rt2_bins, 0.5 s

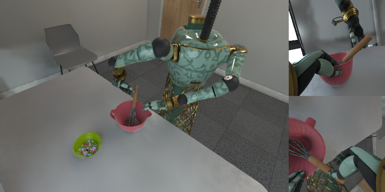R 188 -366 893, 8 71 -70, -53 -57 -63, 27, tips 12 20 104, 17 59 105, 3 59 106. L 252 -291 838, -31 -65 -69, -56 72 -42, 0, tips 12 -36 105, 16 -46 105, 3 -45 105. Camera 741 -319 1385, -73 3 -69, 2 100 3

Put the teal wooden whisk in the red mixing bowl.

0 126 103 159 128 128 128 169 128 128 128 129 129 128 128 128 128 128 128 128 128 128 128 254 128 128 128 128 128 128 128 128 128
